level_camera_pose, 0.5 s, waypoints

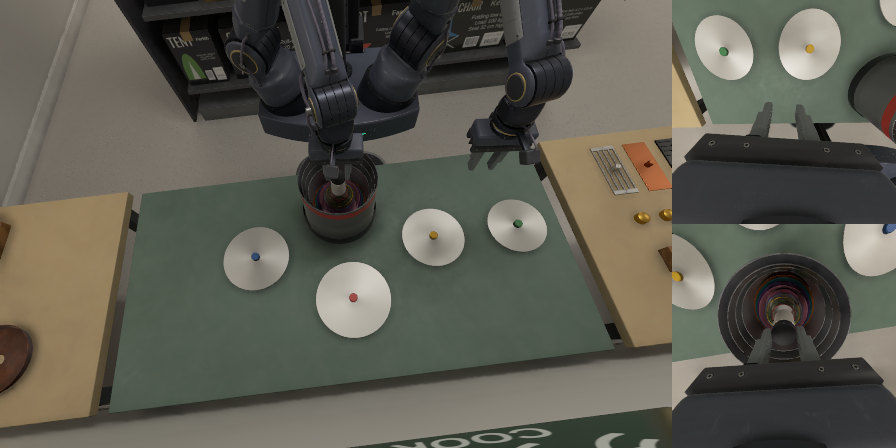R -23 631 403, 0 100 0, -100 0 -1, 35. L 300 595 399, 0 100 0, -100 0 -1, 33. Base. Camera 831, -4 92 40, 100 4 0
R494658351500600500400500499035 L575649350500600500400500499033 B500500500

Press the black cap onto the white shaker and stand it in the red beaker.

R494674351500600500400500499025
